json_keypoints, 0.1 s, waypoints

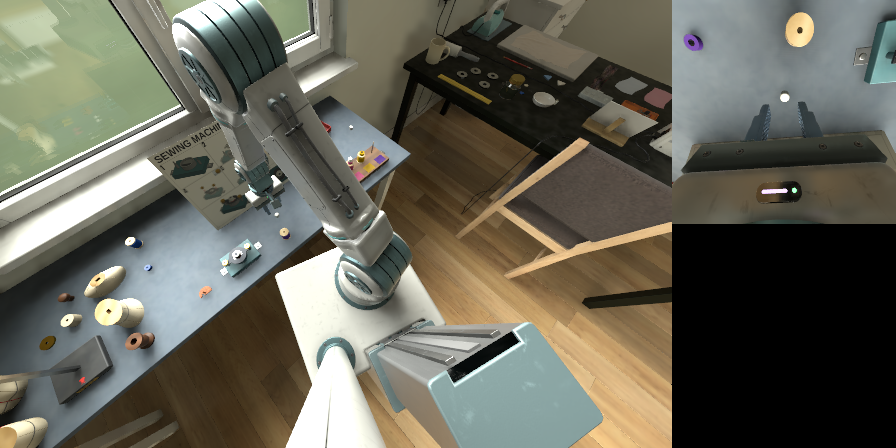R 430 162 65, 1 0 -100, -30 96 0, 38. Base. Camera -21 125 763, 39 -18 -90, -42 -91 0
{"arm": {"points": [428.5, 162.3, 184.9, 438.2, 134.5, 65.0, 421.1, 189.7, 64.7]}, "base": [0.0, 0.0, 0.000]}

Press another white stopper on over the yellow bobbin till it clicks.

{"arm": {"points": [429.0, 161.7, 183.6, 438.2, 134.7, 63.6, 421.3, 189.9, 63.7]}, "base": [0.4, 0.0, 0.001]}
